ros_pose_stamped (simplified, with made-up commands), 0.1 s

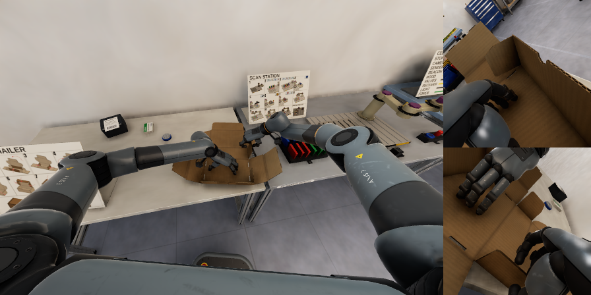R 672 -113 44, 15 0 -99, 0 100 0, 16, tips 18 24 107, 26 69 109, 6 43 74, -13 40 67. L 521 27 20, 3 7 -100, -1 100 7, 96, tips 17 17 119, 30 -110 121, 6 -110 122, -18 -111 119. Base. Head 4 50. Camera 125 6 665, 65 4 -76, 6 -100 0
right_pose: {position: {x: 0.6721, y: -0.1128, z: 0.0443}, orientation: {x: -0.001, y: 0.997, z: -0.001, w: 0.074}}
right_gripper: {position: 0.0157}
right_thumb: {thumb_x: 0.0176, thumb_y: 0.0238, thumb_z: 0.1074}
right_index: {index_x: 0.0260, index_y: 0.0686, index_z: 0.1086}
right_middle: {middle_x: 0.0056, middle_y: 0.0434, middle_z: 0.0744}
right_ring: {ring_x: -0.0131, ring_y: 0.0402, ring_z: 0.0666}
left_pose: {position: {x: 0.5212, y: 0.0265, z: 0.0203}, orientation: {x: -0.006, y: 0.999, z: 0.035, w: 0.017}}
left_gripper: {position: 0.0960}
left_thumb: {thumb_x: 0.0170, thumb_y: 0.0170, thumb_z: 0.1194}
left_index: {index_x: 0.0295, index_y: -0.1103, index_z: 0.1212}
left_middle: {middle_x: 0.0056, middle_y: -0.1103, middle_z: 0.1221}
left_ring: {ring_x: -0.0184, ring_y: -0.1108, ring_z: 0.1193}
base: {forward: 0.0000, left: 0.0000, turn_left: 0.000}
head: {pan: 0.064, tilt: 0.868}

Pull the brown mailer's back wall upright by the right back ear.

right_pose: {position: {x: 0.6741, y: -0.1136, z: 0.0428}, orientation: {x: -0.001, y: 0.998, z: -0.001, w: 0.070}}
right_gripper: {position: 0.0158}
right_thumb: {thumb_x: 0.0175, thumb_y: 0.0238, thumb_z: 0.1074}
right_index: {index_x: 0.0259, index_y: 0.0687, index_z: 0.1086}
right_middle: {middle_x: 0.0056, middle_y: 0.0439, middle_z: 0.0741}
right_ring: {ring_x: -0.0131, ring_y: 0.0402, ring_z: 0.0667}
left_pose: {position: {x: 0.5212, y: 0.0270, z: 0.0128}, orientation: {x: -0.007, y: 0.999, z: 0.049, w: 0.012}}
left_gripper: {position: 0.0957}
left_thumb: {thumb_x: 0.0170, thumb_y: 0.0176, thumb_z: 0.1195}
left_index: {index_x: 0.0297, index_y: -0.1105, index_z: 0.1209}
left_middle: {middle_x: 0.0056, middle_y: -0.1163, middle_z: 0.1221}
left_ring: {ring_x: -0.0180, ring_y: -0.1109, ring_z: 0.1192}
